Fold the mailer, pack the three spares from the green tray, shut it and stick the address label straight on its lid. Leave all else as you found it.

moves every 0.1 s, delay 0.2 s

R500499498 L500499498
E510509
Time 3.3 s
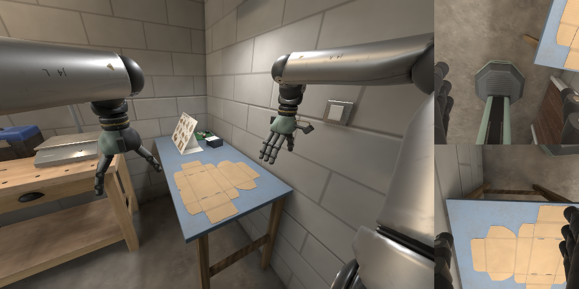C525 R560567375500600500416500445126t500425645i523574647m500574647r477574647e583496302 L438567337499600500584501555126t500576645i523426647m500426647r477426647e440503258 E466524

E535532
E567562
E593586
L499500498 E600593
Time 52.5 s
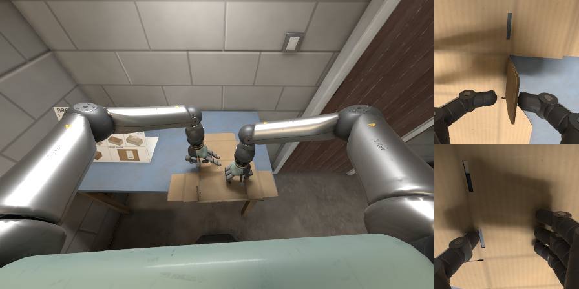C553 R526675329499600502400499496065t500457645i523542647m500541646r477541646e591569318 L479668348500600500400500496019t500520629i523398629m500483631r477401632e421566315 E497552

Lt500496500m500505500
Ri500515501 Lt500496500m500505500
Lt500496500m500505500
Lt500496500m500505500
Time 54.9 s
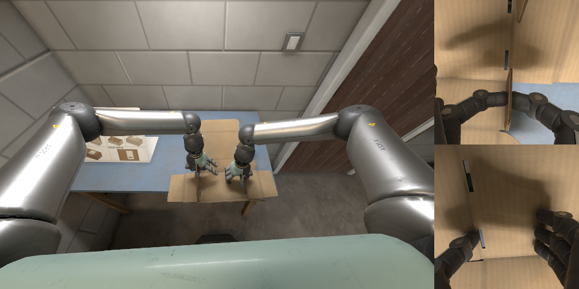C553 R526675329499600502400499495065t500458645i523542646m500541646r477541646e591569317 L479666333501600501400501496000t500511628i523416643m500495630r477416643e415564313 E497552

L501514482i500503501r500501500e502506500
L500515486t500491495r500497498e501510499
L500516491e502511499
L500517496i500503501r500501500e503512499
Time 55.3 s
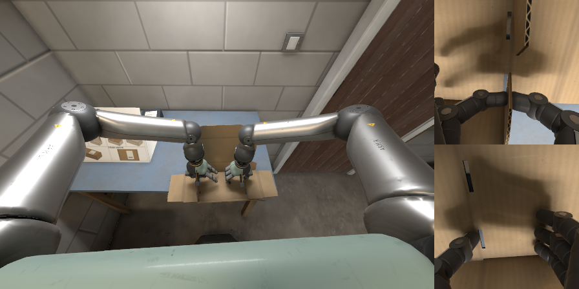C553 R526675329499600502400499495065t500458645i523542646m500541646r477541646e591569318 L480671326501600500400501496000t500511628i523419644m500495630r477415642e415565313 E497552

L499518499i500503501r500501501
L499519502
Ri500510502 L499520502t500490495m500516491r500502501
L498520501r500498498
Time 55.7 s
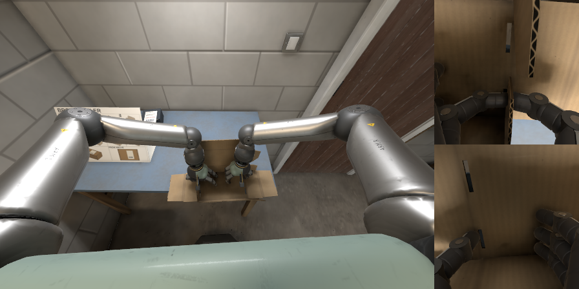C553 R525675330499600502400499495065t500458645i523542646m500541646r477541646e591569319 L480676326501600500400501496000t500511628i523421644m500495628r477414642e415569314 E497552

L498518501
Rt500496501i500510503 L499516501500500504500r500501500
L500513501500500508500r500505502
L501510501499499512500
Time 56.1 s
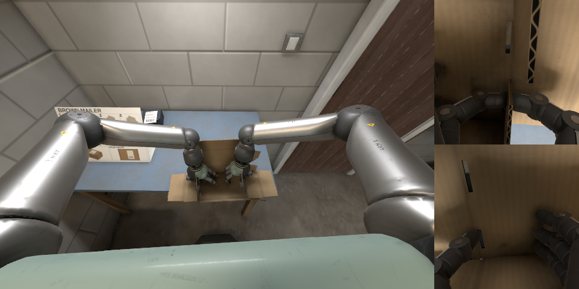C553 R526675330499600502400499495066t500457645i523541646m500541646r477541646e591569319 L480676326503600500400503497000t500511627i523420643m500495629r477414641e414570313 E497552

L502508501500499514500i500502502r500506503
L502508501500499514500
Rt500498501i500512502 Lr500507504
L502511500
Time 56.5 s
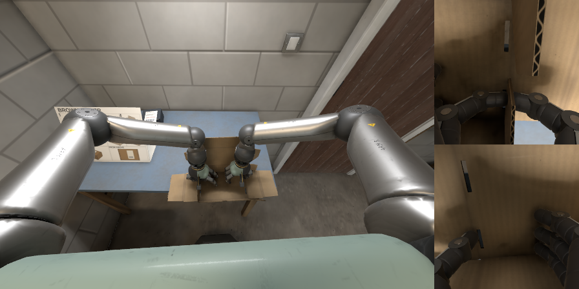C553 R526675330499600502400499495067t500456645i523540647m500541646r477541646e591569318 L480675326496600499400496498000t500511628i523419643m500495630r477415641e420569315 E497552

L501512500501498509500
Rt500498501i500512502
hold
R503516499t500499500
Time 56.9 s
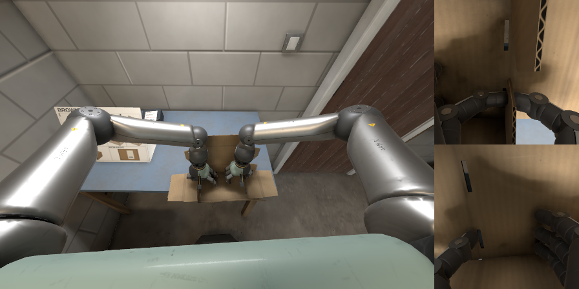C553 R526675330499600502400499495066t500457645i523541647m500541646r477541646e591569318 L480675326495600499400495498000t500511629i523419644m500495630r477415642e421569315 E497552

R503512499i500512501
R503507499
R503501499i500512501
R502494499t500498501
R502483499t500500501
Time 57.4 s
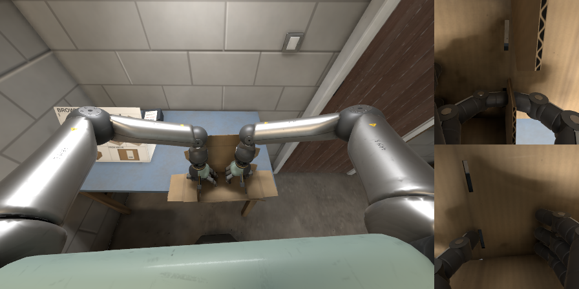C553 R526674329499600502400499495066t500457645i523543647m500541646r477541646e592569317 L480675326495600498400495498000t500511629i523420644m500495630r477416642e420568314 E497552

R506476499501500501500t500501500i500494499
R517482499500500505500i500490499e529487488
R528491500499500508500i500503499m500497501r500498500e541491479
R533496501499500509500t500504499i500504499m500494500r500494500
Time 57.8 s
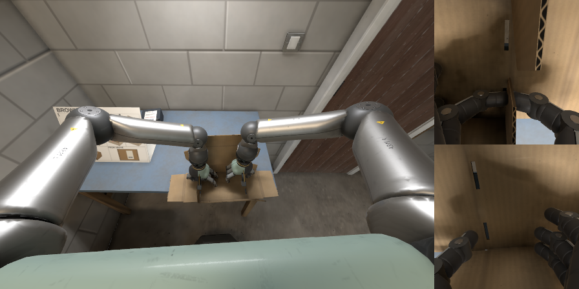C553 R528667328497600503400497495066t500456646i523549648m500541646r477541646e599564315 L481675325495600499400495498000t500511629i523420644m500495630r477416642e421568314 E497552

R533497501499500510500t500507499i500502499m500491500r500491500
R532498500498500510500t500510500i500494500m500489500r500489500
R531498501499499509500t500512500i500490500m500488500r500488500
R532498501499499509500t500512500i500488500m500488500r500488500
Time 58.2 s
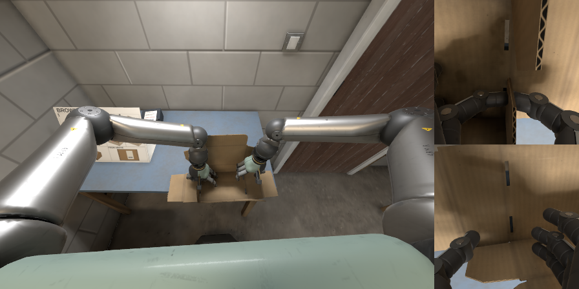C553 R541665329484599502401484496056t500461645i523549646m500535646r477536647e617563302 L480675325495600498400495498000t500511629i523420644m500495630r477416642e420568314 E497552

R532498501499500510500t500512500i500488500m500488500r500488500
R531498502499500510500t500512500i500488500m500489500r500488500
R527498505498500510500t500512500i500488500m500495500r500495500
R519500512498500510500t500505500i500488500m500495500r500495500
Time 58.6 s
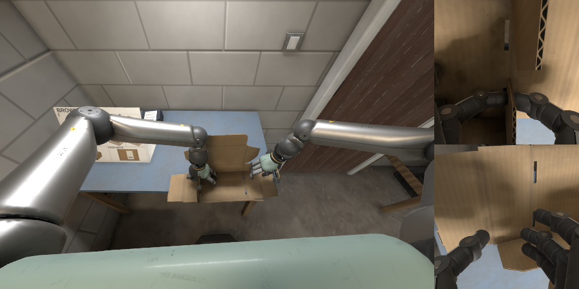C553 R554664329470595500405470496030t500473645i523537647m500521646r477522647e630562287 L480675325495600499400495498000t500511629i523420644m500495630r477416642e420568314 E497552

R512502518499500511500t500505500i500488500r500497500e503500495
R506503523500500511500t500503500i500488500e498502503
R502503525500500511500i500500499m500499500e494504509
R499504527500500512500t500511496i500497498m500494498r500494498
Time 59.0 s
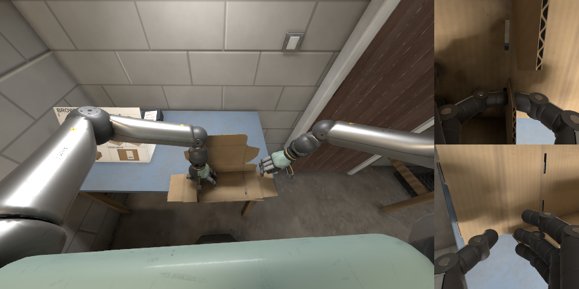C553 R561664336454589498412454496015t500482645i523521647m500515647r477516647e632562284 L480674325495600498400495498000t500511629i523420644m500495630r477416642e420568314 E497552

R499505527500500511500t500501500i500498500m500499500r500499500
R499504526500500511500
R495505523499500511500m500502501r500502501
R486507517499500509500i500496501
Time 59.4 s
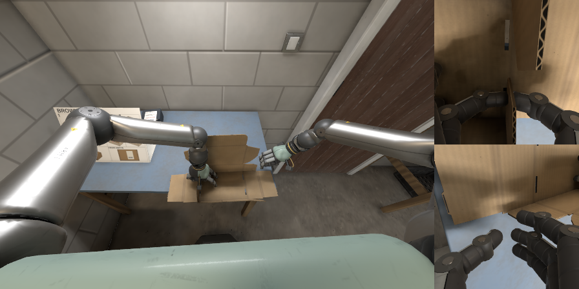C553 R561666346441581497419441496008t500487644i523519646m500512646r477513646e628566289 L480675325495600498400495498000t500511629i523420644m500495630r477416642e420569314 E497552

R478508511500500507500i500497500m500501500
R474508504500500505500i500497500
R478507497500501504500
R489504486
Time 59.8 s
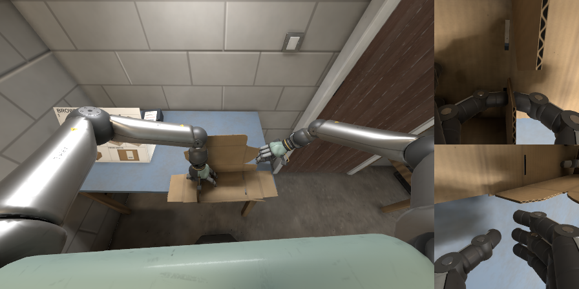C553 R554668353431573496428431497012t500484645i523516647m500514646r477514647e623572294 L480675325495600498400495498000t500511629i523420644m500495630r477416642e420569314 E497552

R501501476501500500500
R500499473503500500500
R495500472504500500500
R490500474504500500500
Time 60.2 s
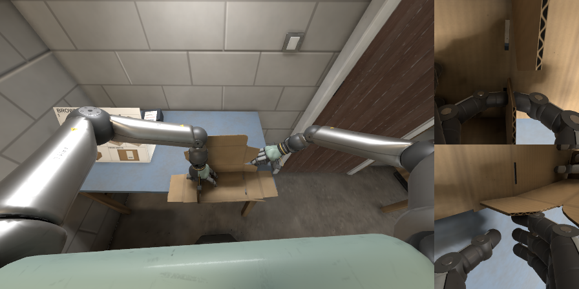C553 R550669344430571498429430496012t500484645i523515647m500514646r477514647e627572288 L480675325495600498400495498000t500511629i523420644m500495630r477416642e420569314 E497552

R485499474505500501500
R481500471505500501500
R479500470505500500500e507499489
R478500473504500500500
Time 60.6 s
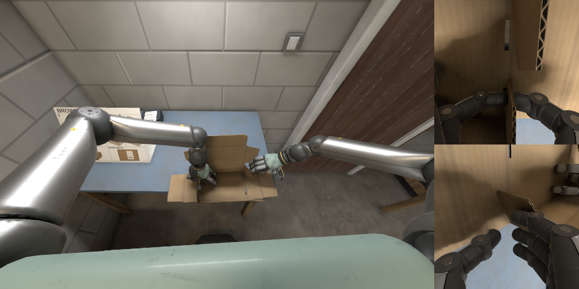C553 R544669333429570503430430491012t500484645i523514647m500514646r477514647e632573281 L480675325495600498400495498000t500511629i523420644m500495630r477416642e420569314 E497552

R479499481504500500500
R478501492504499501500
R479501503504499501500r500502500
R481501510503500500500
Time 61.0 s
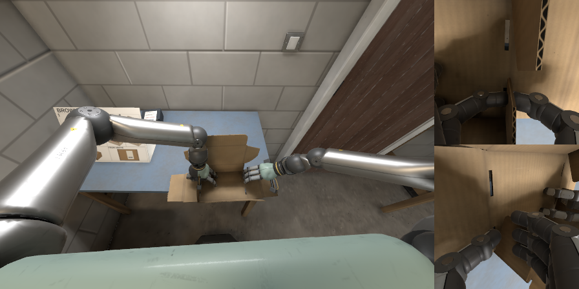C553 R536669325429570507429430487012t500484645i523514647m500514646r477513646e633573279 L480675325495600499400495498000t500511629i523420644m500495630r477416642e420568314 E497552

R486500513r500503501
R489500515
R493500514r500503501
R497500509
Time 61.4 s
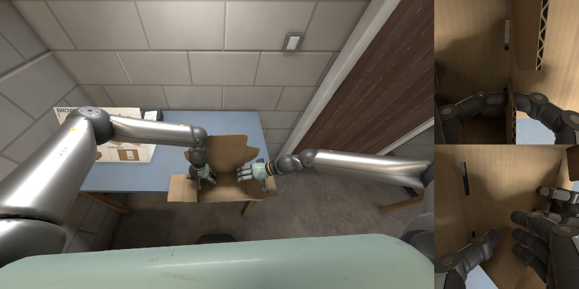C553 R528669329429570509430431485012t500484645i523514647m500514646r477514646e629576284 L480675325495600498400495498000t500511629i523420644m500495630r477416642e420568314 E497552

R501500500t500497500i500503500m500503500r500504500
R508501489r500505500
R512501483
R509501489r500503500
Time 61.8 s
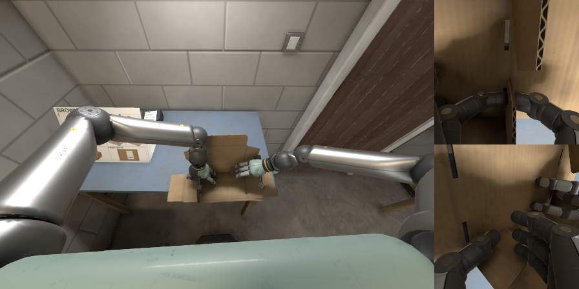C553 R528669331429570509430431485014t500483645i523515647m500515646r477516647e630576284 L480675325495600498400495498000t500511629i523420644m500495630r477416642e420568314 E497552

hold
hold
R500500500r500500501
hold
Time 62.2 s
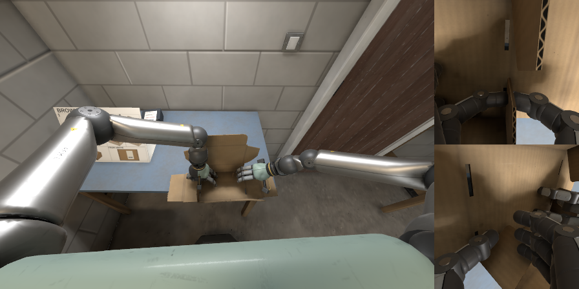C553 R530669327429570509430431485018t500481645i523517647m500517646r477520647e631575281 L480675325495600498400495498000t500511629i523420644m500495630r477416642e420568314 E497552

R505501498499500500500t500497500i500503500m500503500r500502500
R516501494498500500500r500502500
R527502497496500500500
R532502512494500500500t500496500i500504500m500504500r500503500e502492500
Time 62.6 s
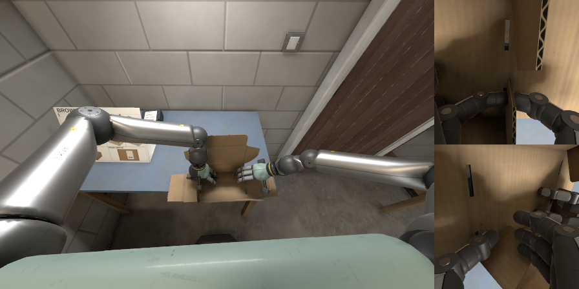C553 R534670326429570508430430486021t500480645i523519647m500519646r477521647e633574279 L480675325495600498400495498000t500511629i523420644m500495630r477416642e420568314 E497552

R531499517494500502500t500497500i500503500m500503500r500501500e500492504
R524493499495499505500t500495500i500505500m500505500r500504500
R520487477495499509500t500492500i500508500m500508500r500507500
R521483464494499512500t500490500i500510500m500510500r500510500
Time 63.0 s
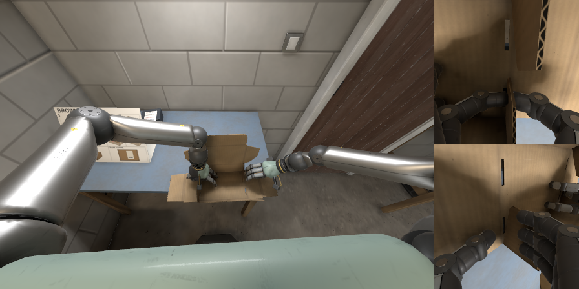C553 R546669328427568502432427491028t500476645i523522647m500522646r477523647e635571277 L480675325495600498400495498000t500511629i523420644m500495630r477416642e420568314 E497552

R520483459494499512500t500488500i500512500m500512500r500511500
R517488456496500510500t500489500i500511500m500511500r500511500
R508496455497500507500
R494504457t500495500
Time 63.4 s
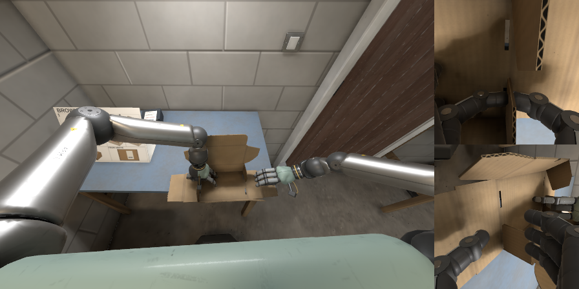C553 R553662314418557497444418496048t500467645i523533647m500533646r477532647e641567263 L480675325495600499400495498000t500511629i523420644m500495630r477416642e420568314 E497552

R481509467499499502500
R471511479500500503500
R472506495500500503500
R485499513
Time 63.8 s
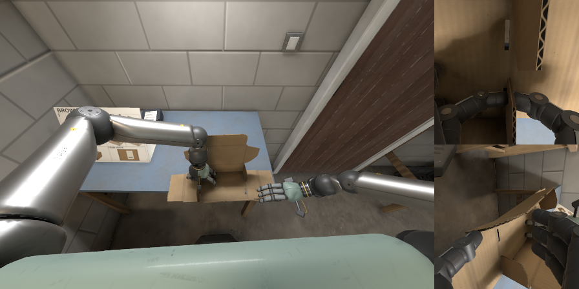C553 R548665297414551497449414498061t500459645i523538647m500538646r477538647e642568260 L480675326495600499400495498000t500511629i523420644m500495630r477416642e420569315 E497552

R497492525
R498490527
R492491525
R486493521e494501517
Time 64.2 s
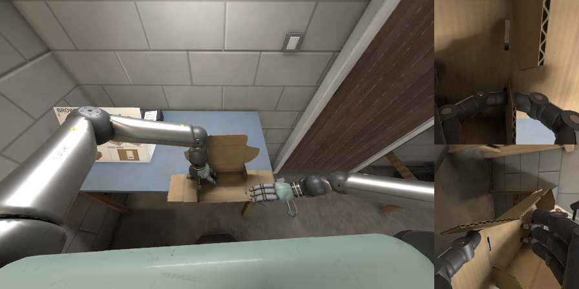C553 R544663303414550496450414498061t500460645i523538647m500538646r477538647e641570264 L480675325495600498400495498000t500511629i523420644m500495630r477416642e420569314 E497552

R483494516e494501516
R480495512
R479497506
R478499502
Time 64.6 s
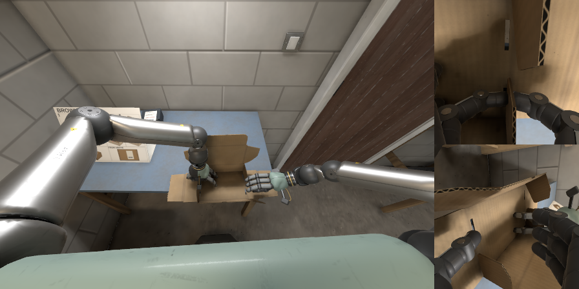C553 R537660312414550496450414498060t500460645i523538647m500538646r477538647e638571271 L480675325495600498400495498000t500511629i523420644m500495630r477416642e420568314 E497552

R479501498
R480502494
R482503491
R485504489
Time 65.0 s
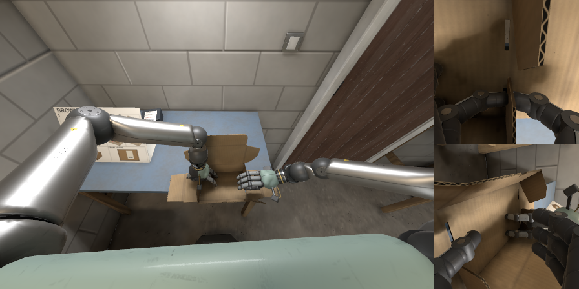C553 R527660311414550496450414498060t500460645i523538647m500538646r477538647e635574275 L480675325495600499400495498000t500511629i523420644m500495630r477416642e420568314 E497552

R488504488
R492504488
R497502493
R505498506
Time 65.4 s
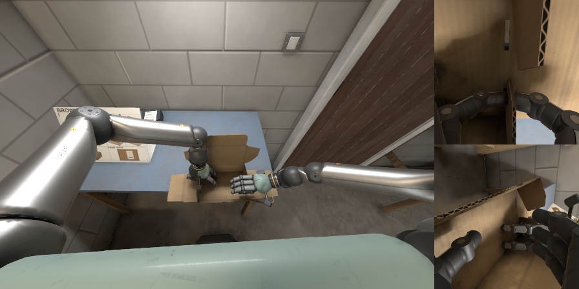C553 R522662306414550496450414498060t500460645i523538647m500538646r477538647e634576275 L480675325495600499400495498000t500511629i523420644m500495630r477416642e420568314 E497552

R514494516
R521494518
R524496513
R526498506
